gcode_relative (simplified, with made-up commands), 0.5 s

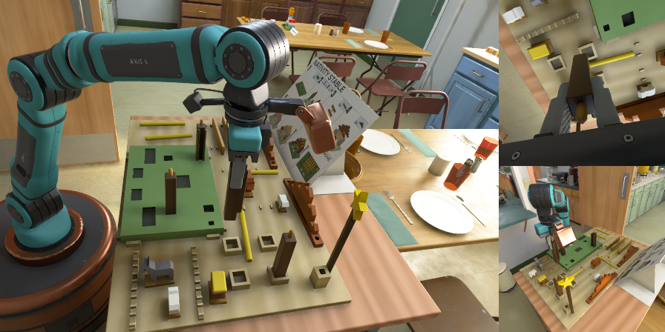R 744 -345 1156, 0 -1 -100, -13 99 -1, 24. Base. Camera 735 -804 1530, 5 80 -60, 99 4 14

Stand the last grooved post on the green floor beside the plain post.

G91 G1 X-24.7 Y49.3 Z-18.1 A-0.2 B0.0 C43.0 S0.0
